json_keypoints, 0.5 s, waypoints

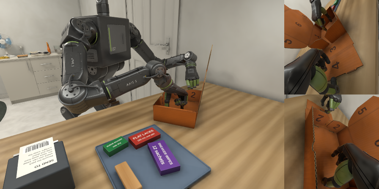R 466 -123 22, 10 -5 -99, 54 84 1, 45, tips 15 5 124, 15 88 126, 6 44 74, -10 40 66, -22 40 59. L 476 165 10, 14 -9 -99, -19 97 -12, 26, tips 16 -18 107, 16 -75 107, 6 -44 74, -10 -40 66, -21 -39 59. Base. Camera 610 -737 349, -42 83 -38, 90 44 -3
{"right": {"points": [453.4, -116.2, 141.2, 447.8, -150.0, 21.7, 483.3, -95.0, 22.3], "thumb": [15.0, 5.3, 124.4], "index": [15.3, 87.7, 125.7], "middle": [6.0, 43.7, 73.9], "ring": [-9.5, 40.4, 65.6], "little": [-21.5, 39.5, 59.1]}, "left": {"points": [459.6, 176.2, 128.0, 471.4, 187.7, 6.9, 480.2, 142.7, 12.3], "thumb": [16.1, -18.5, 106.6], "index": [16.5, -75.3, 107.4], "middle": [5.7, -44.0, 74.2], "ring": [-9.8, -40.1, 66.5], "little": [-21.4, -39.3, 59.3]}, "base": [0.0, 0.0, 0.000]}

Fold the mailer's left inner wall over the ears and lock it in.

{"right": {"points": [452.9, -115.9, 131.0, 447.2, -149.8, 11.4, 482.9, -94.6, 12.1], "thumb": [15.0, 5.1, 124.4], "index": [15.2, 87.9, 125.7], "middle": [5.9, 43.7, 73.1], "ring": [-9.6, 40.5, 65.6], "little": [-21.4, 39.3, 59.1]}, "left": {"points": [459.7, 176.2, 128.1, 471.5, 187.6, 7.1, 480.3, 142.7, 12.4], "thumb": [16.1, -18.6, 106.6], "index": [16.7, -75.5, 107.3], "middle": [5.7, -44.0, 74.3], "ring": [-9.9, -40.1, 66.6], "little": [-20.9, -38.7, 60.0]}, "base": [0.0, 0.2, 0.001]}
